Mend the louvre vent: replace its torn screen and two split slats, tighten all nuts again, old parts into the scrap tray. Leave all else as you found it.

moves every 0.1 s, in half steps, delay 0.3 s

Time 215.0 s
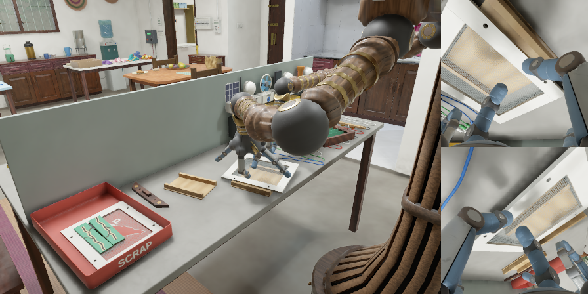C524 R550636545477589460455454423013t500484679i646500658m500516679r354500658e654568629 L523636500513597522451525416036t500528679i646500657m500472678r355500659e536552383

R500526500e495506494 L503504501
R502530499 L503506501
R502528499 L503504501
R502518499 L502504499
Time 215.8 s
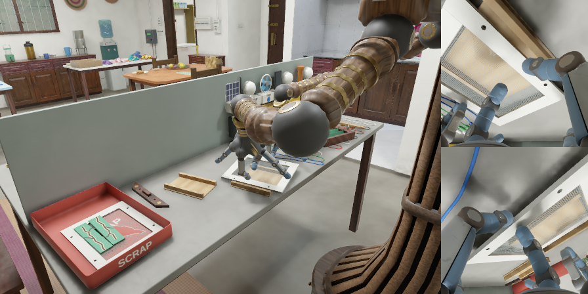C524 R550643545477589460456454423013t500484679i646500658m500516679r354500658e654571628 L523638500513597522451525416036t500528679i646500657m500472678r355500659e536553384

R503508501 L502504499
R503508501 L502504499
R504506498 L502504499
hold
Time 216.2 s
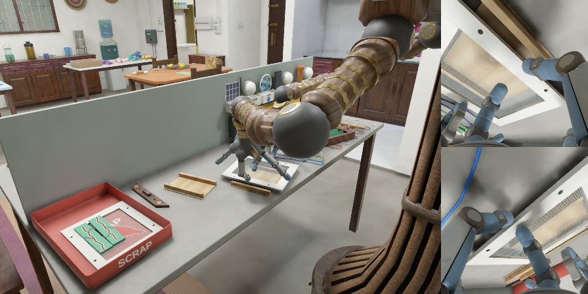C524 R550645545477589460455454423013t500484679i646500658m500516679r354500658e655572627 L524639500513597522451526416036t500528679i646500657m500472678r355500659e536554384

hold
hold
R503500501493502504500 L506500504499500503500
R503502501486502507500m501500501 L508504507496500504500
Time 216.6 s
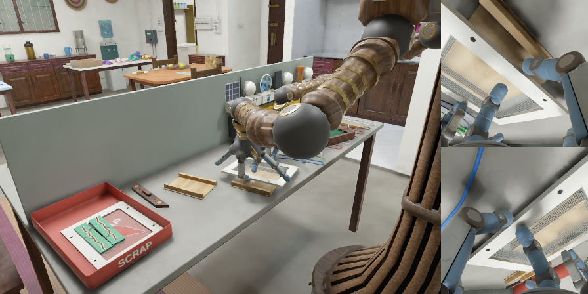C524 R550646545477589460455454423013t500484679i646500658m500516679r354500658e655573627 L523640500513597522451526416036t500528679i646500657m500472678r355500659e537554384

R502502499490500507500 L509504509
R498500496 L506500508
R498498492 L505500506
R498498492 L505500506
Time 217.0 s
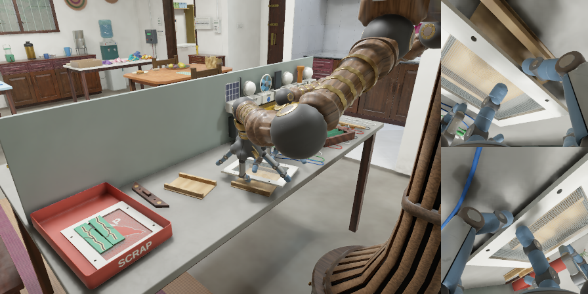C524 R550646545474586455456448426013t500484679i646500658m500516679r354500658e658576627 L524641500511597520451523416036t500528679i646500657m500472678r355500659e536555385

R499498494m500501500
R500498496 L506496504
R501492497 L506490504t500497499
R503484496 L504484503
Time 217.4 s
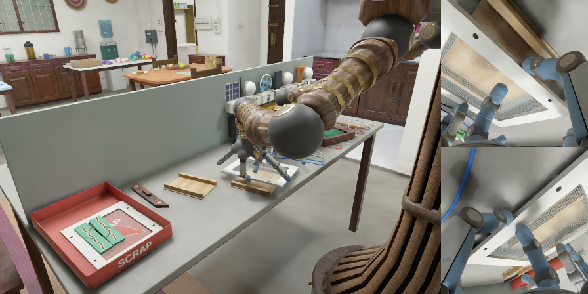C524 R549646543474585455457448426012t500483679i646500658m501515679r354500658e658576626 L525641502511597520451523416038t500529679i646500657m500472678r355500659e535555386

R503476496500500500500t500502499e489484505 L503480501t500496499
R501470497502500499500t500503498 L504474500502500499500t500495499
R501458497504500498500t500504498 L504466500505500497500
R501446497505500497500t500504498 L502460499509500496500t500495498
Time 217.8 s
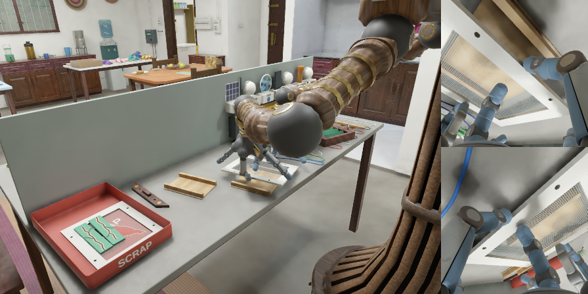C524 R549644543474585455457448426015t500481680i646500658m501516679r354500658e658576627 L525639502511597520451523416038t500530680i646500657m500472678r355500659e534555387

R500438496507500496500 L502456499509500496500e506482486
R502438495506498495500t500505498 L503454501509500496500t500495497
R500446496506498495500 L504460500507500496500
R501458497505500497500e475464504 L504470500507500496500t500495498
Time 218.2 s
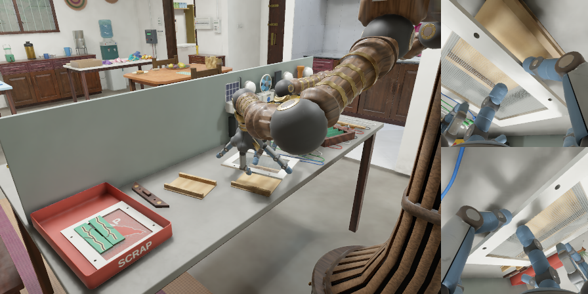C524 R549635544475588458456452425015t500482680i646500658m501516679r354500658e655570629 L525632502513596524452527417037t500529680i646500657m500472678r355500659e535552384

R500474496t500505498 L505482502t500495498
Rt500505497
hold
Rt500506497 Lt500494498
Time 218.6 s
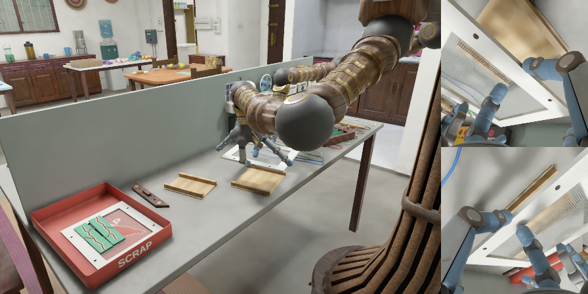C524 R549625543478590463454457422014t500483680i646500658m501516679r354500658e650562630 L525625501515595528453532418037t500529679i646500657m500472678r355500659e537549381

R504498498 L507498505
R514498506 L513498513502502499500
R526498516498504501500 L524498526502504499500
R542498530498506501500 L537498544500506500500t500493497
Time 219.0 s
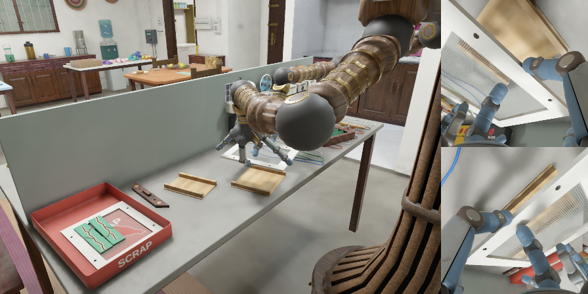C524 R549625543478590463454457422014t500483679i646500658m501516679r354500658e649561630 L525624501515595528453532418037t500529679i646500657m500472678r355500659e537548381

R554498542500508500500 L546498557500508500500
R562498552500508500500t500506497e571500531 L555498566502510499500
R567498554498508501500e580498531 L559498569501510497500
R570496555498510501500 L560496571502510499500t500493497
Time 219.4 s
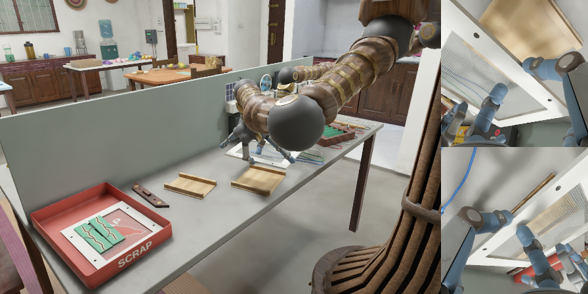C524 R555625549477590463452456424013t500483679i646500658m501516679r354500658e656562633 L529624508516595527450532419037t500528679i646500657m500472678r355500659e534550384

R570498555499510498500 L561496573502512499500
R570498555499508498500 L561498573502512499500
R568498556499508498500e589496516 L561498573502510499500
R568500556500510500500e589490514 L561498573502510499500
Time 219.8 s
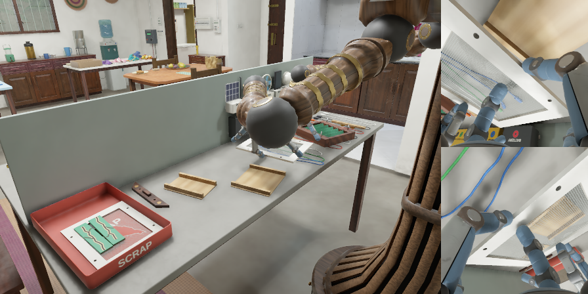C524 R569625561474590465447456428013t500483679i646500658m501516679r354500658e674563640 L541624522519595526444532423036t500528679i646500657m500472678r355500659e525554398

R568498556500510500500 L561498573502510499500
R570498555499510498500 L562498572502510499500e469518598
R570498555499510498500t500506497 L562498572502510499500t500493496e472516601
R569500553500508500500 L561498573502510499500
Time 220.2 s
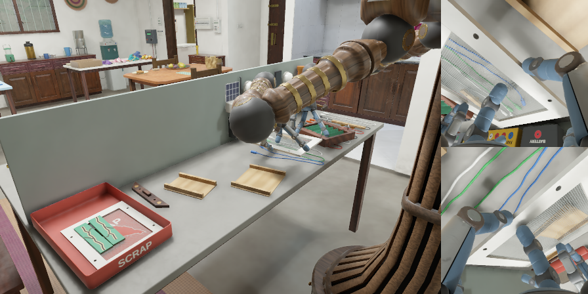C524 R584625574472590467441457432013t500483679i646500658m501516679r354500658e694562644 L552624537521595524439532428036t500528679i646500657m500472678r355500659e516559416

R569500553498508501500 L561498573502510499500
R567498554498510501500m499500500 L562498572504510498500
R567498554499510498500e585480487 L562498572504510498500
R566498552499508498500e580476485 L562498572502510499500t500493498
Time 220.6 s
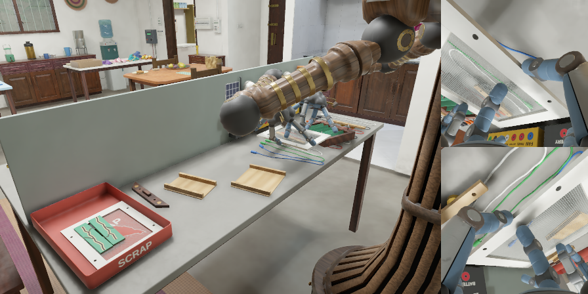C524 R598625586469590469437457436013t500483679i646500658m500516679r354500658e715560643 L564624552522595522434531432036t500527678i646500657m500472678r355500659e510562437

R566498552500510500500 L561498573502510499500
R564498553500510500500 L561498573502510499500
R566498552500510500500 L560498571504510498500e511504599
R566498552500510500500t500507497 L560498571504510498500
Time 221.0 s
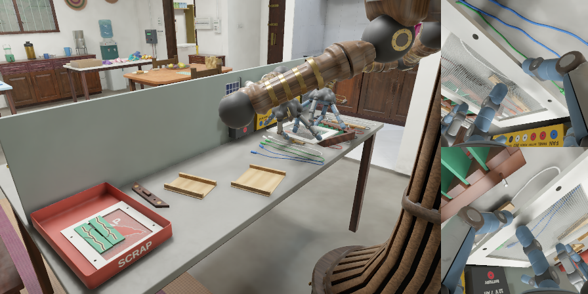C524 R613625599468590471432457441013t500483679i646500658m500516679r354500658e736557640 L577624567524595520429532437036t500528679i646500657m500472678r355500659e509565459

R563498551500508500500 L560498571504510498500
R563498551499508498500e564476471 L562498570502510499500
R563500551500510500500 L562498570502510499500
R563498551500510500500 L562498570504510498500
